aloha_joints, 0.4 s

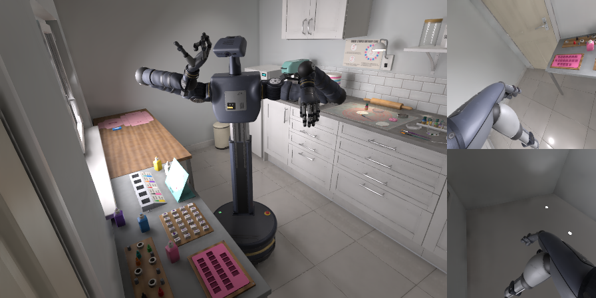R joints 128 47 -112 117 -47 -59 22, 536 -125 824, 45 -22 86, 20 97 14, 96, tips 15 -11 123, 23 103 125, 6 105 125, -10 40 67, -22 39 60. L joints 71 71 -37 122 76 -97 42, 465 324 475, 0 0 -100, -100 0 0, 96, tips 15 12 123, 21 -106 124, 4 -106 125, -13 -107 122, -28 -104 102. Torso joints 801. Base. Camera 1537 117 860, -89 -13 -44, -11 99 -7
[1.238, 1.233, -0.643, 2.130, 1.321, -1.698, 0.740, 1.00, 0.015, 0.012, 0.123, 0.021, -0.106, 0.124, 0.004, -0.106, 0.125, -0.013, -0.107, 0.122, -0.028, -0.104, 0.102, 2.234, 0.818, -1.946, 2.040, -0.818, -1.028, 0.386, 1.00, 0.015, -0.011, 0.123, 0.023, 0.103, 0.125, 0.006, 0.105, 0.125, -0.010, 0.040, 0.067, -0.022, 0.039, 0.060, 0.801, 0.000, 0.000, 0.000]

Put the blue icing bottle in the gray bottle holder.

[1.239, 1.234, -0.643, 2.131, 1.322, -1.698, 0.741, 1.00, 0.015, 0.012, 0.123, 0.021, -0.106, 0.124, 0.004, -0.106, 0.125, -0.013, -0.107, 0.122, -0.028, -0.104, 0.102, 2.042, 0.781, -1.928, 2.114, -0.766, -1.394, 0.362, 0.73, 0.015, 0.003, 0.124, 0.023, 0.088, 0.125, 0.006, 0.091, 0.125, -0.010, 0.040, 0.067, -0.021, 0.039, 0.060, 0.801, 0.000, 0.000, 0.000]
